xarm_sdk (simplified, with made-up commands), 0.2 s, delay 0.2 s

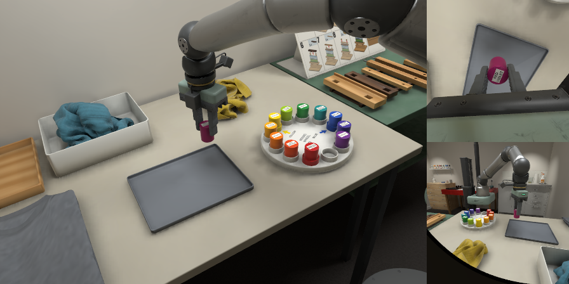R 430 -482 891, 0 -1 -100, -38 93 -1, 33. Base. Camera 715 156 1361, -34 -73 -60, -87 48 -9
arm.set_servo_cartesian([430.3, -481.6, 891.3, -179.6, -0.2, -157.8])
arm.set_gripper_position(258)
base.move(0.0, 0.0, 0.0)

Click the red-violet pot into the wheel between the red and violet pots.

arm.set_servo_cartesian([347.6, -430.1, 893.5, -180.0, -0.5, -158.6])
arm.set_gripper_position(182)
base.move(-0.1, 0.0, 0.0)
